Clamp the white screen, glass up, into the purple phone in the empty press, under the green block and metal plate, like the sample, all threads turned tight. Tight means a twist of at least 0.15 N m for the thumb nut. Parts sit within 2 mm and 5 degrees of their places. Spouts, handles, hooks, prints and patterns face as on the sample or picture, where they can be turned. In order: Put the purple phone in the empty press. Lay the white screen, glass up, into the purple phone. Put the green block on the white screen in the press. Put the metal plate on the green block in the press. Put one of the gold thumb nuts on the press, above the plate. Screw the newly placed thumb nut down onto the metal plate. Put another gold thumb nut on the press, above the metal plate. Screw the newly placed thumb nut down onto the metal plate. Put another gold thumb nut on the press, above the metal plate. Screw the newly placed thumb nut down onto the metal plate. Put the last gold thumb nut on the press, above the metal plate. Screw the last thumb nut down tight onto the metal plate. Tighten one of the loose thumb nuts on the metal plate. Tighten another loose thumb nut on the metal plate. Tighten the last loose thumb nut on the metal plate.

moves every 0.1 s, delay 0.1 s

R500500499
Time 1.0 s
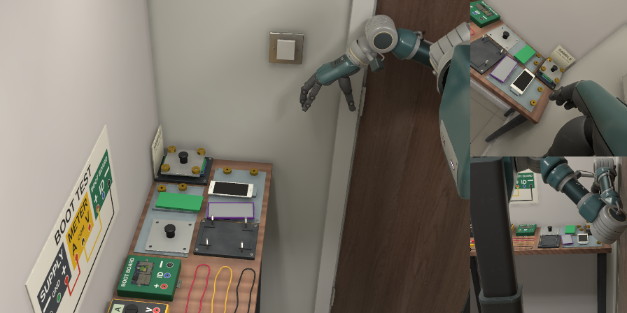C538 R559711571500600500400500506096t515488623i521606624m504606625r487607622l472604602e659693561

B503503500
B511510500
B522520500
B533530500
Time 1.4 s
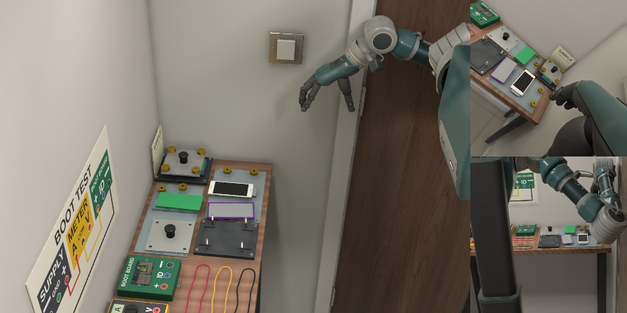C538 R558712569499600500400499506096t515488623i521606624m504606625r487607622l472604602e658693559

B541538500
B545543500
B547544499
R501500500 B545543499
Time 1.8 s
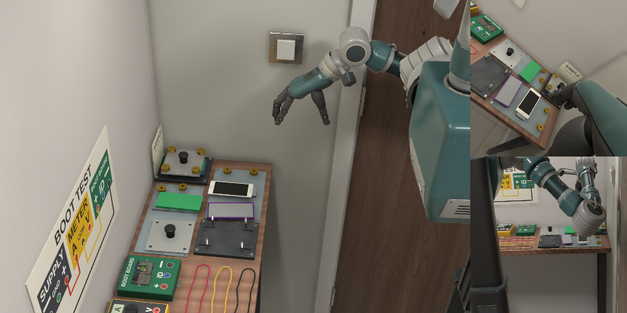C538 R538711554500600500400500506096t515488623i521606624m504606625r487607622l472604602e641693546

B541538499
B534532500
B525523500
B514513500
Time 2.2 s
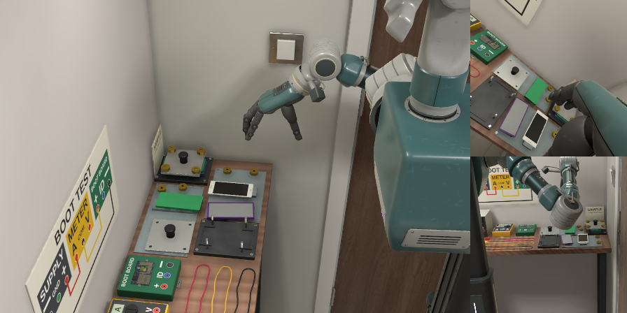C538 R520712539500600500400500506096t515488623i521606624m504606625r487607622l472604602e621693529

hold
hold
hold
hold
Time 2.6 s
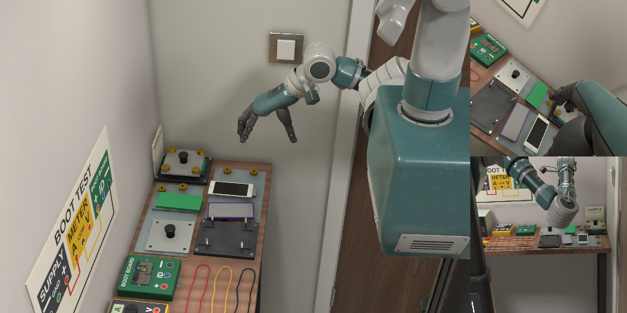C538 R520712539500600500400500506096t515488623i521606624m504606625r487607622l472604602e620693527

hold
hold
hold
hold
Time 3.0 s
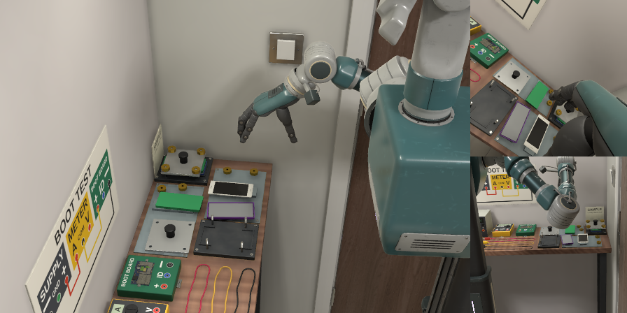C538 R520712538500600500400500506096t515488623i521606624m504606625r487607622l472604602e620693528

hold
hold
Ri501500500r500494501l500499500
Ri502500500m501500500r500467498l502482507
Rm502500500r502439474l505451500
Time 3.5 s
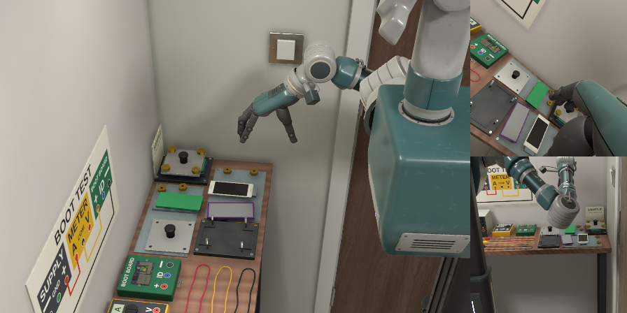C538 R520712538500600500400500506096t515488623i521606624m504606625r487605622l472604602e620693528

Ri502500500m502500500r502445453l507438474
Rr504470452l505457455
Rr502495472l503486462
Rr500499488l501500480
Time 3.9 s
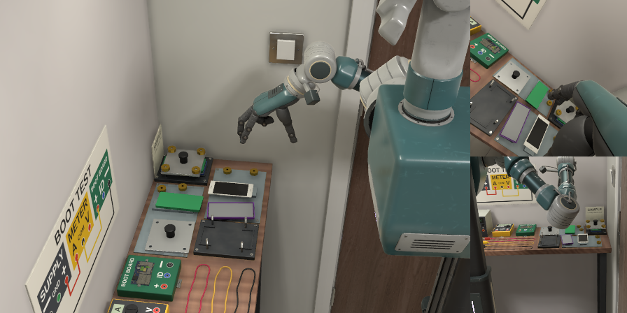C538 R520712538500600500400500506096t515488623i524605624m506606625r490541579l478539580e620693528

Rr500500495
Rt500505501i500492501m500495500l501500496
R499502499500502500500t500510501i500486501m500489500
R497505499500504500500t500512501i500486500m500488500l500500499
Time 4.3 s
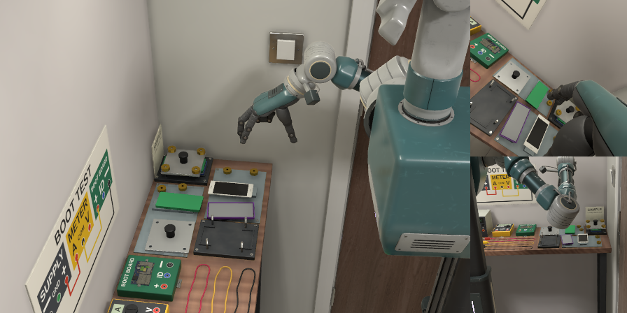C538 R520712538500600500400500506096t515489623i524603625m506605625r490540567l479539561e620693528

R496508499500507500500t500512500i500496500m500488500
R494511499500511500500t500505500i500497500m500495500
R493514499500514500500t500504500m500496500
R491517499500516500500t500507500i500494500m500497500r500500499l500500499
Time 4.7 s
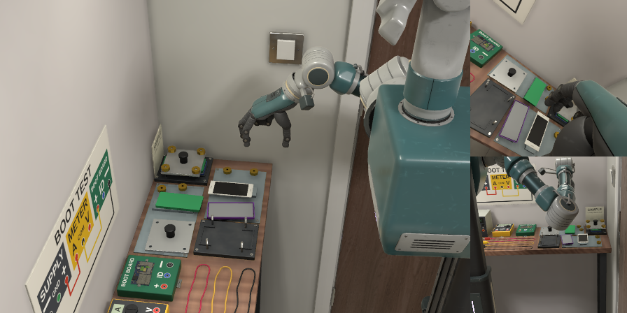C538 R518715538500600500401500516073t515503624i524591625m506591625r490540566l479539560e619695526

R490520500500518500500t500502500i500499500m500498500l501500500
R490521500501519500500l501500500
R490521500501519500500
R490521500500519500500
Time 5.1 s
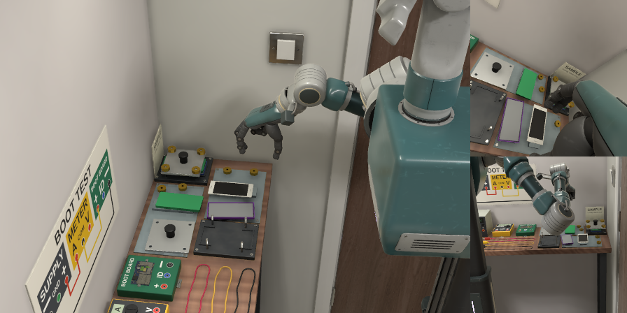C538 R515723539500600500408500540067t515506624i524588625m506589625r490540566l479539559e615702523

R490521500500520500500
R490521500500520500500
R490521499501519500500
R490521500501519499500
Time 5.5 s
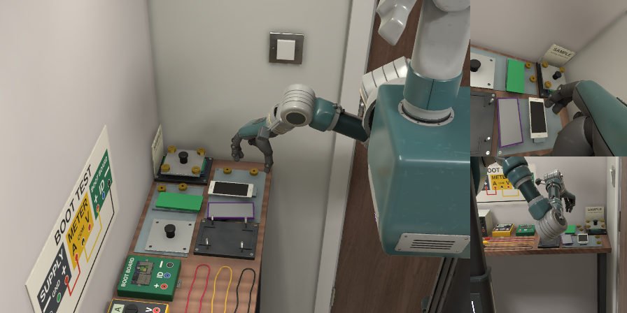C538 R510731540499600500423499564068t515505624i524588625m506589625r490540566l479539559e609710516

R490521500500519499500
R490520500500519500500
R491521500501519500500
R491520500501519500500e479513484
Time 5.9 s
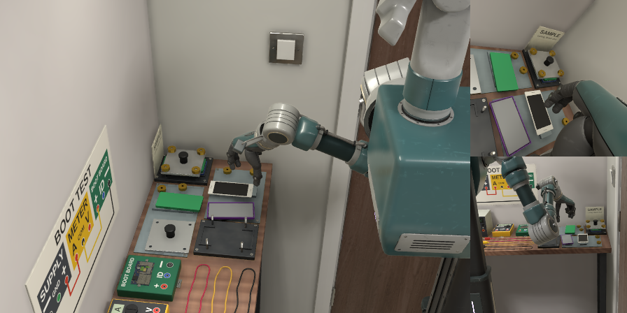C538 R506741540500600500446500584068t515505624i524589625m506589625r490540566l479539559e598720507

R490520500500519500500
R490520500500519500500
R490521500501519500500
R491521500501518500500
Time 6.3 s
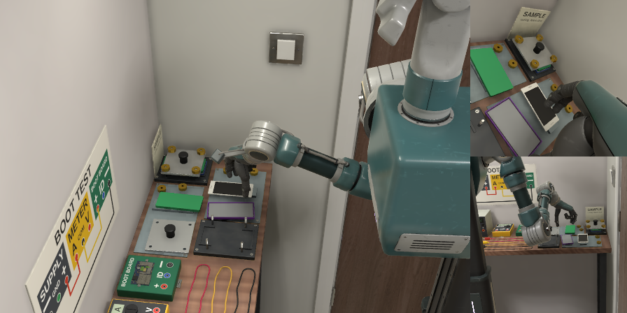C538 R502748541500600500467500594068t515505624i524589625m506589625r490540566l479539559e590724502

R492519500500518500500e478506489
R493517499500516500500e481503500
R494514500501513500500e485501505
R496512500501509500500e489501502
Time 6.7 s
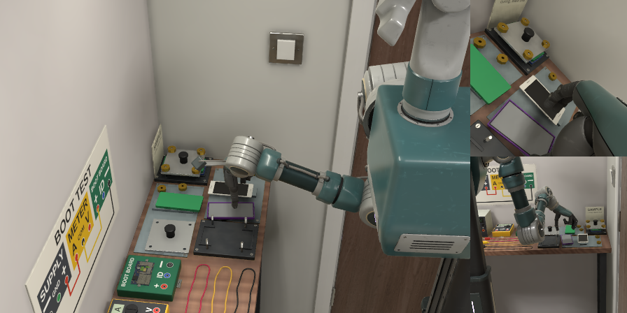C538 R499757541500600501492499600068t515505624i524589625m506589625r490540566l479539559e581726497

R498510499500505500500e494500498
R500508498
hold
hold
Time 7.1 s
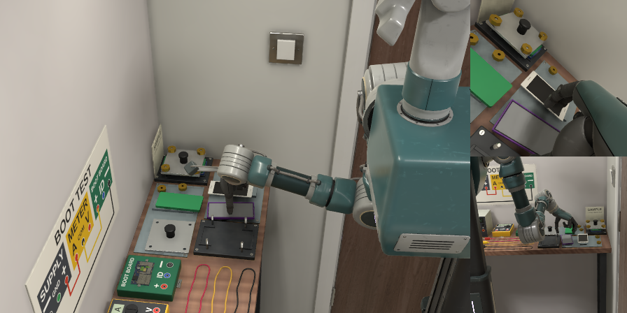C538 R497761542500600501501499600068t515505624i524589625m506589625r490540566l479539559e579727497

hold
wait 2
R501498499
hold
hold
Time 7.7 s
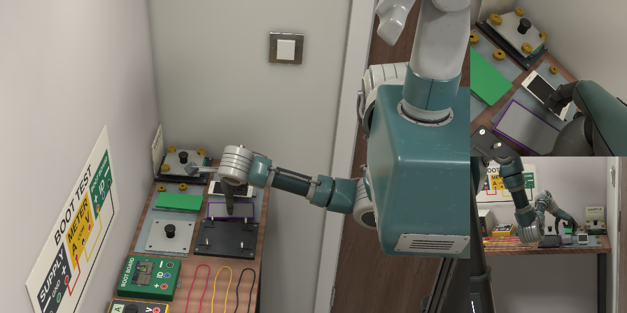C538 R497761542500600501501499600068t515505624i524589625m506589625r490540566l479539559e579727497

hold
R501502499
R502505500501501500500
R502510501
R501514502501501501500
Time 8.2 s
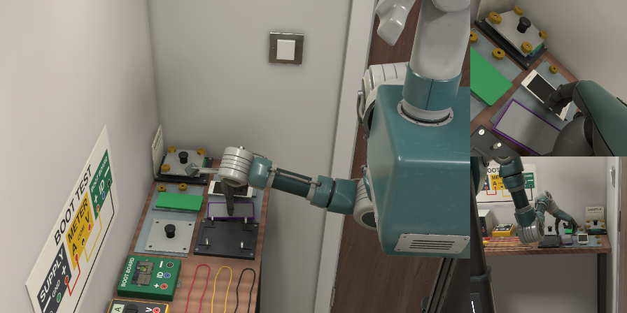C538 R498763542500600502501498600068t515505624i524589625m506589625r490540566l479539559e579727497

R501515501
R501512501
R501509501
R501507502
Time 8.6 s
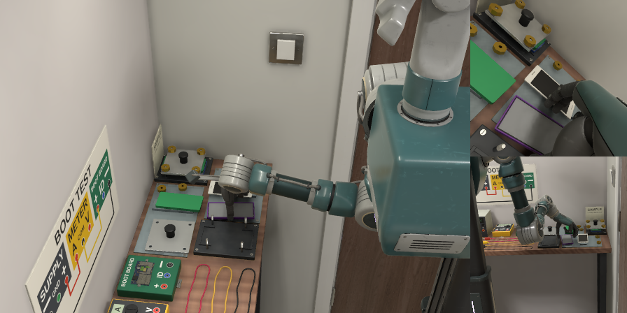C538 R498768543499600502502498600068t515505624i524589625m506589625r490540566l479539559e579727496

R501504503
R501502503
R501501503
R501501502
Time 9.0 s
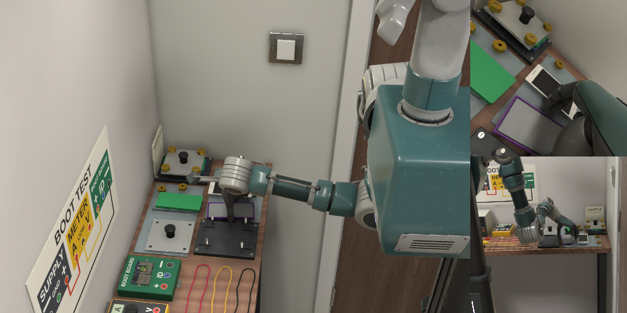C538 R498770544499600502502498600068t515505624i524589625m506589625r490540566l479539559e579727496

hold
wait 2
R500500500
R500501500500499500500
hold
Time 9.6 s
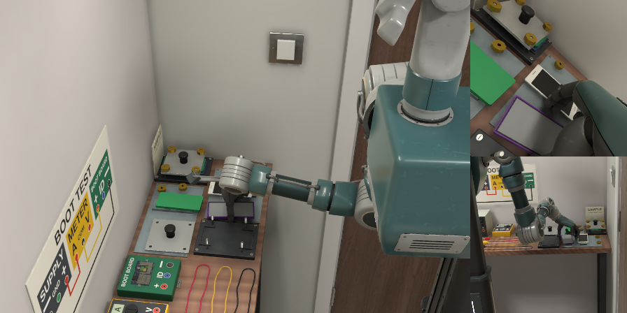C538 R498771545499600502502498600069t515505624i524589625m506589625r490540566l479539559e579727496

hold
Rt500504500i500497500m500497500
Rt500506500i500495500m500495500
Ri500495500m500495500
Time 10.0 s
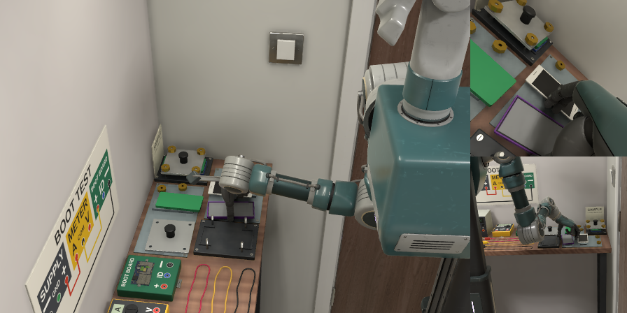C538 R498771545499600502501498600067t515505624i524587625m506587625r490540566l479539559e579727497

Rt500506500i500495500m500495500
Rt500501500i500495500m500495500
Ri500495500m500495500
Ri500499500m500495500
